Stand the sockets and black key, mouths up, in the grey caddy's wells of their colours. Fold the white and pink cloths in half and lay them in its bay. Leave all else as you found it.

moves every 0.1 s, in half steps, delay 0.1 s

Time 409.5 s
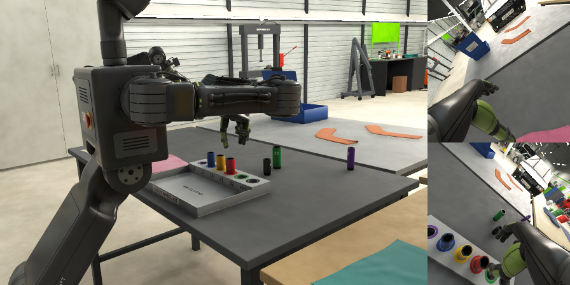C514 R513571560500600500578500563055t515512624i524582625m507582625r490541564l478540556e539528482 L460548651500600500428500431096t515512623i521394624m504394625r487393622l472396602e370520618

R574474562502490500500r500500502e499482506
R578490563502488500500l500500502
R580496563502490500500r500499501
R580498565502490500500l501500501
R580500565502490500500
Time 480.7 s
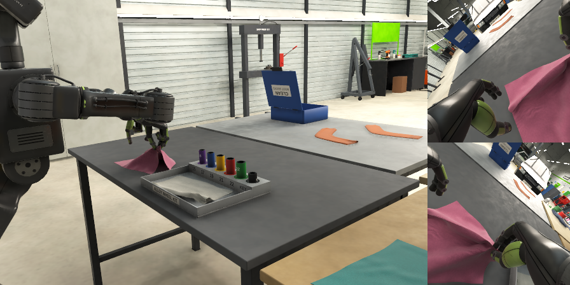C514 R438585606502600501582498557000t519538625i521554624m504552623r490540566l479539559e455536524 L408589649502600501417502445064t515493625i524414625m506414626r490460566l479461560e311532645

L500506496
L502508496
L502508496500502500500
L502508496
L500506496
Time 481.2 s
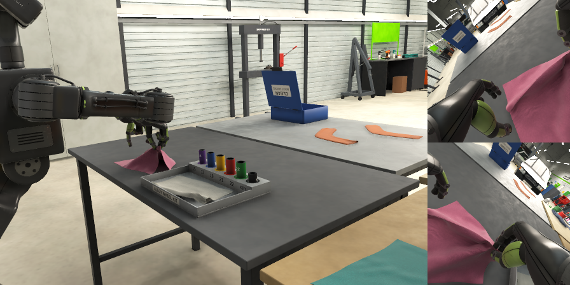C514 R438585606502600501582498557000t519538625i521554624m504552623r490540566l479539559e455536524 L408591649502600501416502446066t515494625i524413625m506413625r490460566l479461560e311532645

L500506496502502500500
L502506496e504494502
L502508496500502500500e504494502
L503508494e502506500
L503510490500502500500e506510499
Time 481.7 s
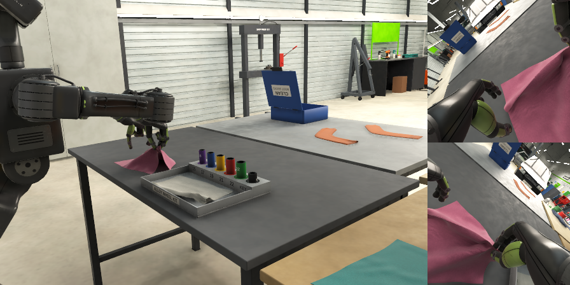C514 R438585606502600501582498557000t519538625i521554624m504552623r490540566l479539559e455536524 L408594649502600501415502447066t515494625i524413625m506413625r490460566l479461560e312532645

L507512489e510506501
L509512487
L511510485
L509514485
L509518487
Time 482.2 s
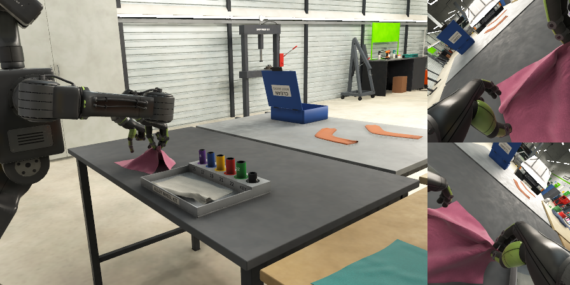C514 R438585606502600501582498557000t519538625i521554624m504552623r490540566l479539559e455536524 L410598646502600501415502448066t515494625i524413625m506413625r490460566l479461560e314534645

L505522490
L501524494
L500526496
L500526498
L500518498
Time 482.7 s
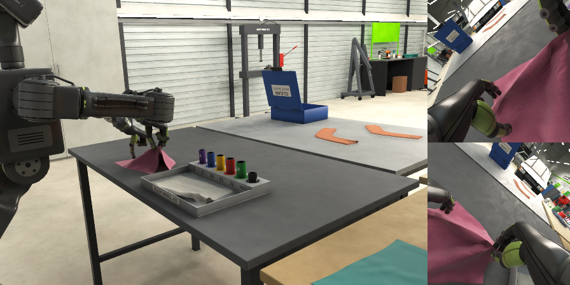C514 R438585606502600501582498557000t519538625i521554624m504552623r490540566l479539559e455536524 L412604645502600501415502448066t515494625i524413625m506413625r490460566l479461560e316538645

hold
Lt500499500
Lt500499500
hold
Lt502485500i497514500m498514500
Lt503472501i499508502m497509503
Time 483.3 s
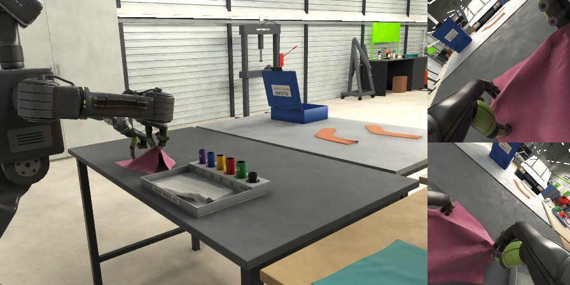C514 R438585606502600501582498557000t519538625i521554624m504552623r490540566l479539559e454536524 L412606645501600501415502448066t515494624i523414625m506414625r490460566l479461560e317538645

Li500509502m498512501
Lt504471499i501510501m499513500
Lt504471496i500514499m500515498
Lt505463491i499514498m501514497
Lt504464489i498514497m501514496
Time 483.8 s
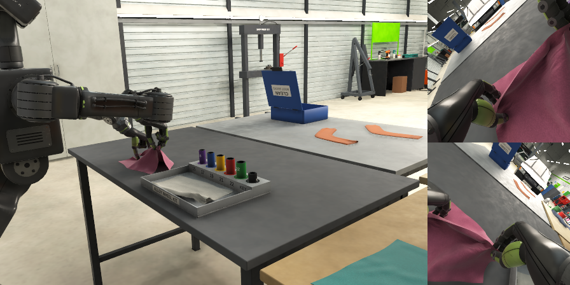C514 R437585605502600501582498557000t519538625i521554624m504552623r490540566l479539559e454536524 L411606644501600501415501448018t517467626i523434627m503435626r490460566l479461560e317538645

Lt502484493i499513497m501513496
Lt500499499i499513497
Lt500503500
Lt500502501
hold
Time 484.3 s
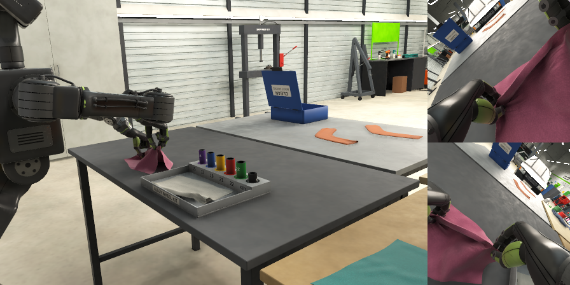C514 R438585606502600501582498557000t519538625i521554624m504552623r490540566l479539559e455536524 L412606645502600501415503448000t519458623i522442626m504446624r490460566l479461560e317539645

Lt499499500
L496500496
L494490499
L490478503
L491464507t500497499
L491456509500498500500
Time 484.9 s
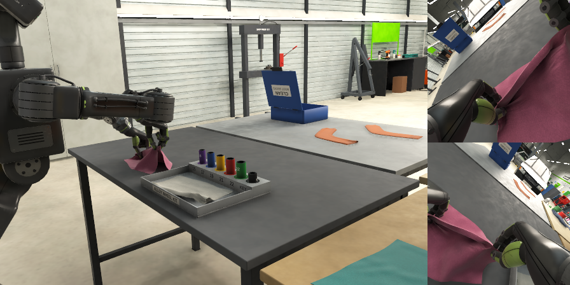C514 R438585606502600501582498557000t519538625i521554624m504552623r490540566l479539559e455536524 L411605645502600501415502448000t519461625i521445625m504448622r490460566l479461560e316538645

L491454507
L492452505500496500500
L494450505500496500500
L494452503500496500500
L494460503500496500500
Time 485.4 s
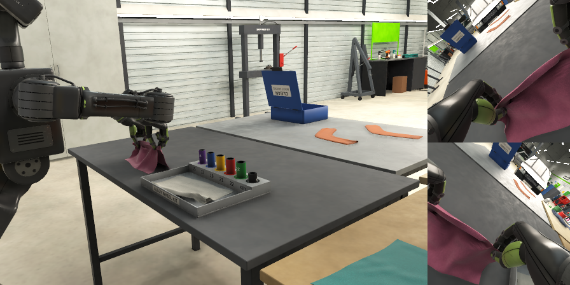C514 R438585606502600501582498557000t519538625i521554624m504552623r490540566l479539559e455536524 L409593648502600501416502446000t519461625i521446625m504449622r490460566l479461560e312533645

L496468500500496500500
L498482500
L500492498
hold
hold
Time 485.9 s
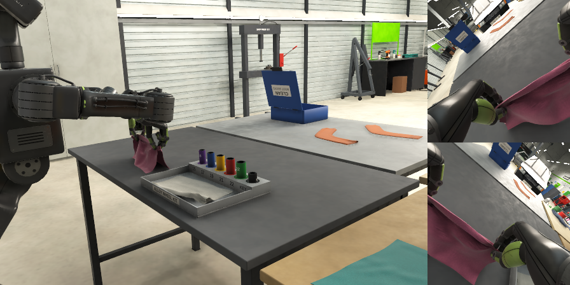C514 R438585606502600501582498557000t519538625i521554624m504552623r490540566l479539559e455536524 L408586648502600501417502444000t519461625i521446625m504449622r490460566l479461560e311531645

hold
hold
hold
hold
hold
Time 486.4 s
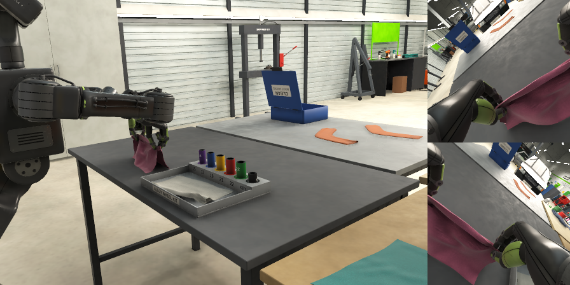C514 R438585606502600501582498557000t519538625i521554624m504552623r490540566l479539559e455536524 L408586648502600501417502444000t519461625i521446625m504449622r490460566l479461560e311531645

hold
hold
hold
hold
hold
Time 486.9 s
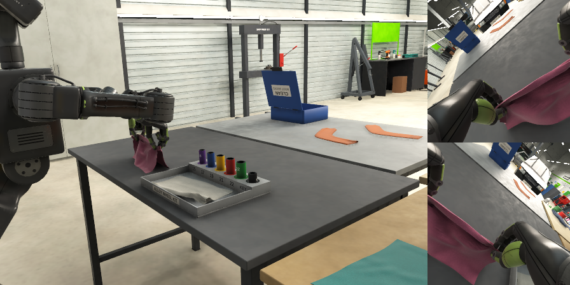C514 R438585606502600501582498557000t519538625i521554624m504552623r490540566l479539559e455536524 L408586648502600501417502444000t519461625i521446625m504449622r490460566l479461560e311531645

hold
hold
hold
R500480498 L500480498e502486502
R500460498e502474504 L500458498
R500434496e503458506 L498434496
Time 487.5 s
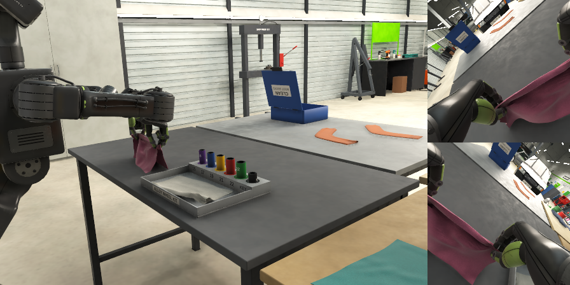C514 R438582606502600501582498557000t519538625i521554624m504552623r490540566l479539559e455536524 L408584649502600501417502444000t519461625i521446625m504449622r490460566l479461560e311530645

R501416494 L499416492
R510410481 L508410479
R523416462 L521416462
R539440438 L537438439
R551468419500498500500e540484426 L549466417500498502500
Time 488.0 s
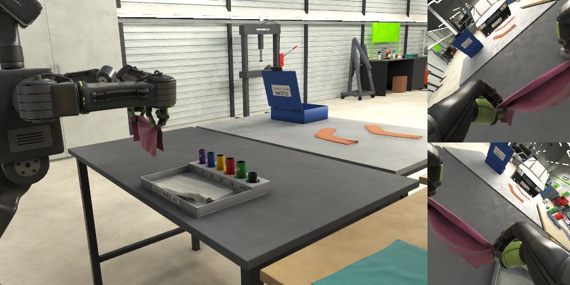C514 R441561600502600501582498557000t519538625i521554624m504552623r490540566l479539559e458524521 L411563643502600501417502444000t519461625i521446625m504449622r490460566l479461560e314524646

R556488411 L554486409
R556494409 L554494407500498500500
R554498409 L552498407
R554498409498498500500 L550498407e595494484
R554498409 L552498407500498500500e600492475
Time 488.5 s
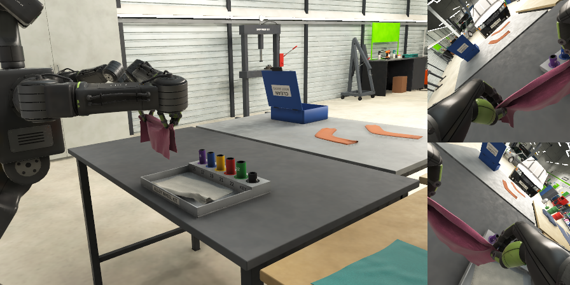C514 R456559577502600501582498557000t519538625i521554624m504552623r490540566l479539559e468524496 L426561619502600501418502442000t519461625i521446625m504449622r490460566l479461560e338522646

R556498409500498500500 L554498407e601492467
R556500409 L554498407e599492459
R556496411e490498386 L552496407
R554498411500498500500e480496389 L552498407500498500500
R554498411e473498394 L552498409
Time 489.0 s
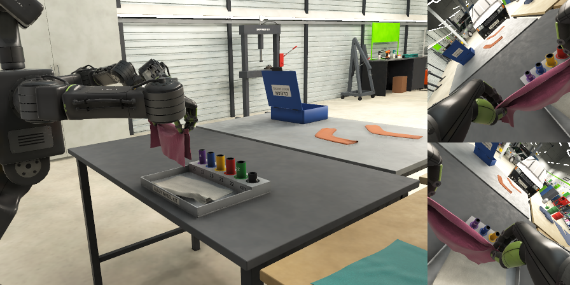C514 R472559552502600501581498559000t519538625i521554624m504552623r490540566l479539559e468525466 L441560594501600501419502442000t519461625i521446625m504449622r490460566l479461560e364519636

R555498413e467498403 L552498411500498498500
R555498413 L550498411
R551496417500498500500 L549496413
R547496424 L543498420
R535496441 L533498441500498500500
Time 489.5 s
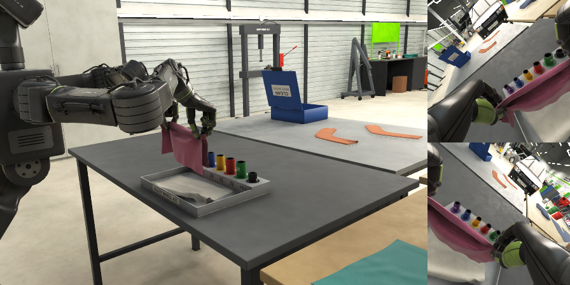C514 R487559528501600501580498560000t519538625i521554624m504552623r490540566l479539559e459524439 L456560569501600501420502440000t519461625i521446625m504449622r490460566l479461560e386518617

R523496462 L521498462e526482458
R511498483 L509498483e512480479
L500498496
R496498500
hold
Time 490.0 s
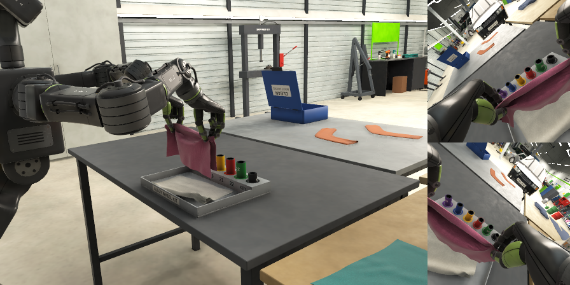C514 R492559521501600501580498560000t519538625i521554624m504552623r490540566l479539559e454523432 L460560562501600501420502440000t519461625i521446625m504449622r490460566l479461560e393516608

hold
hold
L496496502
R496496504
hold
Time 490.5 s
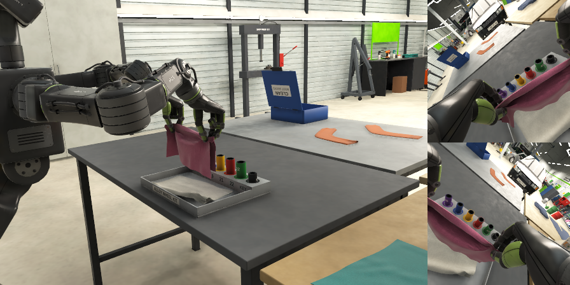C514 R492559520501600501580498560000t519538625i521554624m504552623r490540566l479539559e454523432 L460560562501600501420502440000t519461625i521446625m504449622r490460566l479461560e393516608

hold
hold
hold
hold
hold
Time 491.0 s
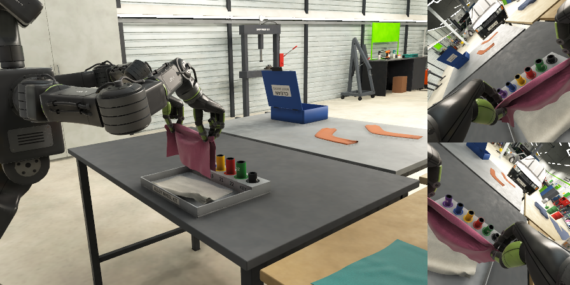C514 R492559521501600501580498560000t519538625i521554624m504552623r490540566l479539559e454523432 L460560562501600501420502440000t519461625i521446625m504449622r490460566l479461560e392516608

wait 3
R509502509 L509502511
R526506522 L526506522
R545516536 L545514536
R556526545 L556526545
R548544540 L548544540
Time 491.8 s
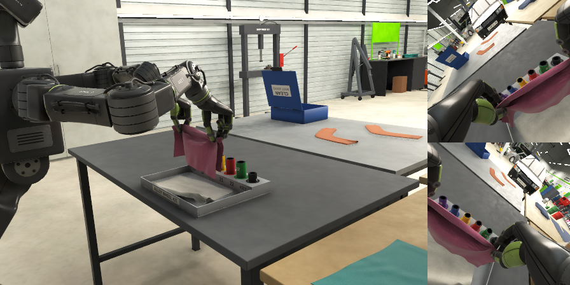C514 R499562526501600501580498560000t519538625i521554624m504552623r490540566l479539559e457524437 L468563568501600501420501440000t519461625i521446625m504449622r490460566l479461560e393517608

R530560525 L530560525500500498500
R507568507e503514508 L507568507e502534496
R485566491e493514489 L487568491
R466552475e483514471 L466554477
R451544464 L451544468e496538502
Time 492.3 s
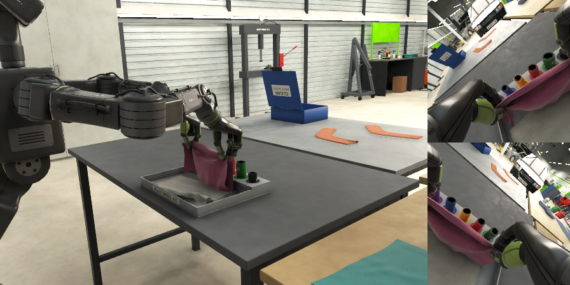C514 R503579530501600501580498560000t519538625i521554624m504552623r490540566l479539559e460529442 L472580571501600501420502440000t519461625i521446625m504449622r490460566l479461560e393526607

R446532463 L446534463e494544501
R446532463 L446534463
R449536464 L449536464
R449540464 L451538466e495542492
R451538466 L453538466e493554489
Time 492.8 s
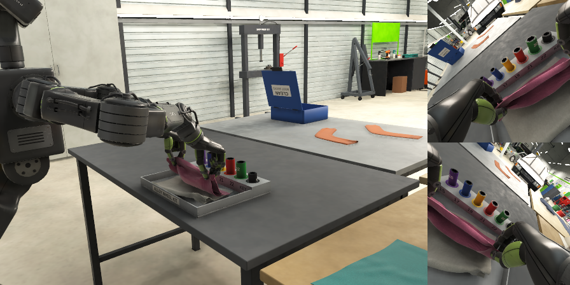C514 R490589520502600501580498560000t519538625i521554624m504552623r490540566l479539559e453529431 L458591561502600501420502440000t519461625i521446625m504449622r490460566l479461560e392536607

R455538468 L455538468e493550487
R461532473 L461534473e493544487
R470524479 L470526479e493542487
R483512489 L483512489e495528490
R494502497 L494502497
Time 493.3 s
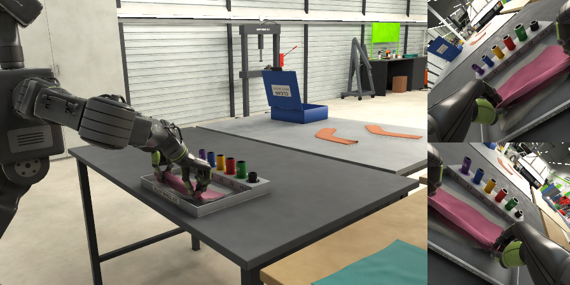C514 R480598512502600501580498560000t519538625i521554624m504552623r490540566l479539559e447529425 L449600553502600501420502440000t519461625i521446625m504449622r490460566l479461560e389549605

L498498502
hold
hold
hold
R496496500t496486500i503516501m503519503 L498496500t495514500i503485501m503481504
R498490500t495473499i504530500m504533502 L498492500t494529499i504471500m504466503
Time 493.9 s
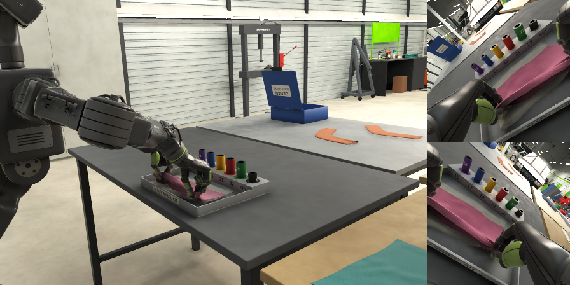C514 R480599512502600501580498560000t519538625i521554624m504552623r490540566l479539559e447529424 L449600553501600501420502440000t519461625i521446625m504449622r490460566l479461560e389550604

R498476500t496474498m503527501 L498476500t495527498i503473500m503472501
R498458500t499489499i501511500m500510500 L496458500t499512499i500489499m500490499
R498432502t500499500i499499500m499499500 L496430500t501501500i499500500m499501500e512462503
R498408502i499496501m499497500 L496408500t501497501i499503501e521424506
R496394500 L496396500e523390508
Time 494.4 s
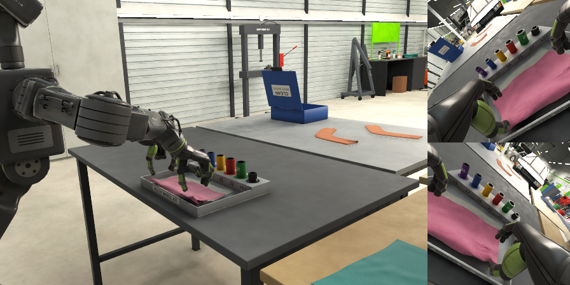C514 R480590512502600501580498560052t514513624i524581625m507580625r490540566l479539559e446527423 L449591553502600501420502440052t514487624i524420625m507420625r490460566l479461560e390546605

R498392500t501501500 L496392500m499501500e516380505
R498394502e500488498 L496394498e508376499
R498400502 L496400498m500501500e499378494
R496424500 L496424500e493402493
R496444500 L498446500e491430493
